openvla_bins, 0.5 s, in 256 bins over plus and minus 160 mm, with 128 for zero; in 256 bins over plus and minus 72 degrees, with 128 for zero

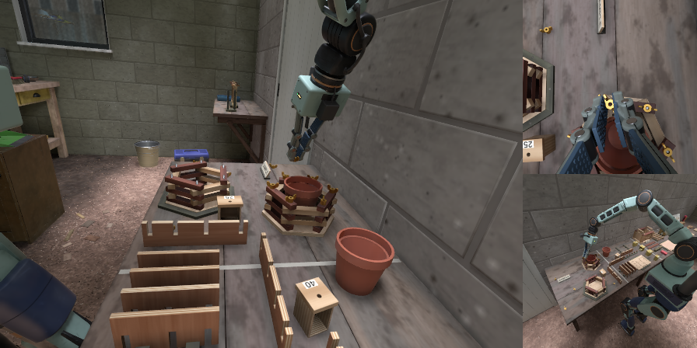R 86 -54 632, -22 69 69, 93 -7 36, 11. Base. Camera 334, 8 -92 -38

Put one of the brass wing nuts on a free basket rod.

74 125 122 135 48 95 13 128 128 128
